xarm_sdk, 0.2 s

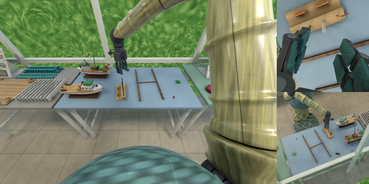R 776 7 1023, 0 0 -100, 78 -63 0, 52. Base. Camera 131 -14 1407, 70 -12 -71, -16 -99 0
arm.set_servo_cartesian([775.5, 7.3, 1022.8, 179.8, -0.2, 51.1])
arm.set_gripper_position(393)
base.move(0.0, 0.0, 0.0)

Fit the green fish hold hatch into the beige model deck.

arm.set_servo_cartesian([777.4, -43.8, 1019.6, 179.6, 0.2, 45.1])
